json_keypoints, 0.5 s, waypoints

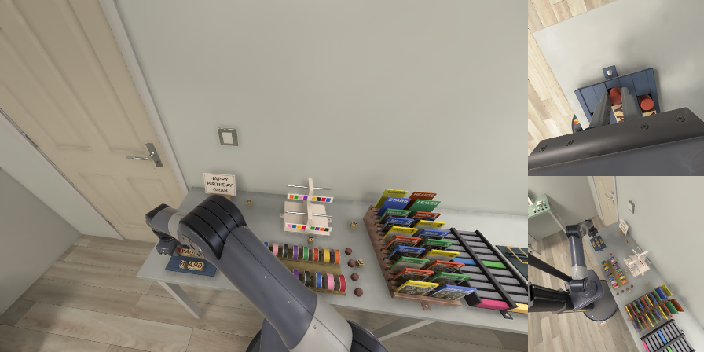R 336 543 38, 1 8 -100, 100 -2 1, 20. Base. Camera 23 161 730, 76 8 -65, 10 -100 0
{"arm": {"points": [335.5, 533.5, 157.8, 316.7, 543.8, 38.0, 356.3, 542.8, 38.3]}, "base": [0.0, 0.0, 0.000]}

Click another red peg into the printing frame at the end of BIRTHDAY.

{"arm": {"points": [335.8, 534.0, 151.2, 326.0, 543.9, 31.6, 346.0, 543.4, 31.6]}, "base": [0.1, 0.2, 0.000]}
